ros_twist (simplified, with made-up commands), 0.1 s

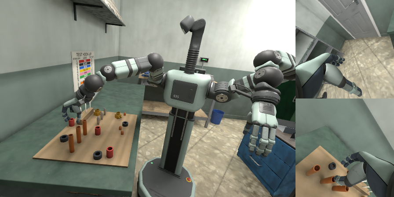R 599 -378 136, 1 0 -100, 25 -97 1, 37, tips 13 15 104, 20 64 106, 5 64 105, -8 34 55. L 505 267 242, 0 0 -100, -100 0 0, 81, tips 13 10 103, 18 -89 104, 3 -89 105, -11 -90 102. Base. Camera 941 107 455, -87 -36 -34, -42 90 11

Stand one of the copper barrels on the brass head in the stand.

right_twist: {linear: {x: 0.114, y: 0.101, z: -0.055}, angular: {x: 0.00, y: 0.00, z: 0.00}}
right_gripper: {position: 0.036}
right_thumb: {thumb_x: 0.000, thumb_y: 0.000, thumb_z: 0.000}
right_index: {index_x: 0.000, index_y: 0.000, index_z: 0.000}
right_middle: {middle_x: 0.000, middle_y: 0.000, middle_z: 0.000}
right_ring: {ring_x: 0.000, ring_y: 0.000, ring_z: 0.000}
left_twist: {linear: {x: 0.001, y: 0.004, z: -0.001}, angular: {x: 0.00, y: 0.00, z: 0.00}}
left_gripper: {position: 0.081}
left_thumb: {thumb_x: 0.000, thumb_y: 0.000, thumb_z: 0.000}
left_index: {index_x: 0.000, index_y: 0.000, index_z: 0.000}
left_middle: {middle_x: 0.000, middle_y: 0.000, middle_z: 0.000}
left_ring: {ring_x: 0.000, ring_y: 0.000, ring_z: 0.000}
cmd_vel: {linear: {x: 0.000, y: 0.000}, angular: {z: 0.00}}
